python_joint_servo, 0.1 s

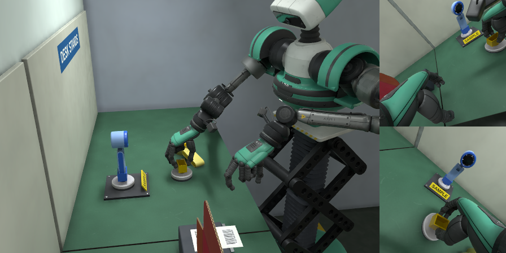R joints 51 15 -58 98 9 -98 69, 524 -13 54, 1 -2 -100, 97 -26 1, 29, tips 14 25 124, 24 68 125, 5 69 125, -10 43 56, -22 42 51. L joints 48 83 -51 133 52 -61 52, 437 258 113, 0 0 -100, -100 9 0, 69, tips 16 -5 124, 23 -89 126, 7 -89 125, -10 -40 66, -21 -39 59. Torso joints 246. Base. Camera 916 1002 666, -35 -85 -40, -92 39 -1
right.servo_j([0.883, 0.258, -1.013, 1.717, 0.150, -1.708, 1.211])
right.gripper.move(0.029)
right.move_thumb(0.014, 0.025, 0.124)
right.move_index(0.024, 0.068, 0.125)
right.move_middle(0.005, 0.069, 0.125)
right.move_ring(-0.010, 0.043, 0.056)
right.move_little(-0.022, 0.042, 0.051)
left.servo_j([0.831, 1.457, -0.882, 2.329, 0.903, -1.058, 0.900])
left.gripper.move(0.069)
left.move_thumb(0.016, -0.005, 0.124)
left.move_index(0.023, -0.089, 0.126)
left.move_middle(0.007, -0.089, 0.125)
left.move_ring(-0.010, -0.040, 0.066)
left.move_little(-0.021, -0.039, 0.059)
torso.move(0.246)
base.move(0.000, 0.000, 0.000)

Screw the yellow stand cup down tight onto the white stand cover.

right.servo_j([0.892, 0.255, -1.005, 1.724, 0.158, -1.724, 1.203])
right.gripper.move(0.038)
right.move_thumb(0.014, 0.018, 0.124)
right.move_index(0.024, 0.074, 0.125)
right.move_middle(0.005, 0.076, 0.125)
right.move_ring(-0.010, 0.042, 0.058)
right.move_little(-0.022, 0.041, 0.052)
left.servo_j([0.834, 1.428, -0.882, 2.333, 0.886, -1.086, 0.913])
left.gripper.move(0.063)
left.move_thumb(0.016, -0.011, 0.124)
left.move_index(0.023, -0.088, 0.126)
left.move_middle(0.007, -0.088, 0.125)
left.move_ring(-0.010, -0.040, 0.065)
left.move_little(-0.021, -0.040, 0.059)
